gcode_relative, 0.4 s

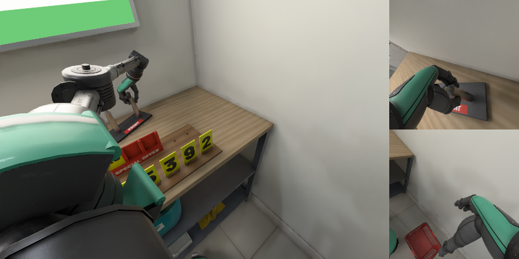R 249 -291 387, 0 0 -100, 99 17 0, 96, tips 15 -12 123, 21 106 124, 4 106 125, -13 107 122, -28 104 102. L 312 810 115, 0 0 -100, 75 -66 0, 17, tips 15 -33 123, 24 -65 125, 6 -64 124, -10 -40 63, -21 -39 56. Base. Head 48 36. Camera 116 65 480, 46 60 -65, 74 -67 -10

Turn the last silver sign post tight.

T2 G91 G1 X-1.2 Y1.6 Z1.8 A0.3 B0.0 C-35.1 S2.0
T2 M100 (thumb) 0.4 -0.9 -0.5
T2 M100 (index) 0.0 1.1 -0.1
T2 M100 (middle) 0.1 1.0 -0.3
T2 M100 (ring) 0.2 -0.3 -2.9
T2 M100 (little) -0.6 -0.5 -2.5
